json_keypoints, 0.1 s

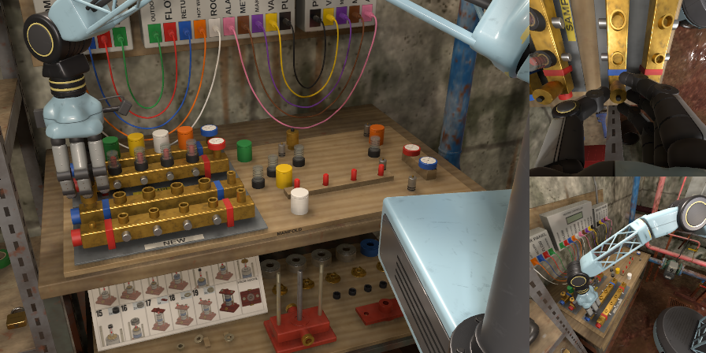R 633 657 114, -4 -1 -100, -98 -17 4, 25, tips 0 -24 177, 30 10 178, 0 24 176, -30 10 178. Camera -328 396 630, 88 -7 -48, -9 -100 -2
{"arm": {"points": [638.1, 658.4, 233.9, 655.2, 661.0, 113.0, 610.7, 653.4, 115.0], "thumb": [0.0, -24.4, 177.0], "index": [30.3, 10.2, 177.9], "middle": [0.0, 24.0, 176.5], "ring": [-30.3, 10.4, 178.4]}}

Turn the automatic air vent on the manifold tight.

{"arm": {"points": [637.1, 657.5, 233.5, 646.8, 655.0, 113.0, 617.0, 661.7, 114.3], "thumb": [0.0, -14.8, 174.4], "index": [30.3, 10.5, 177.6], "middle": [0.0, 10.3, 171.3], "ring": [-30.3, 10.8, 178.3]}}
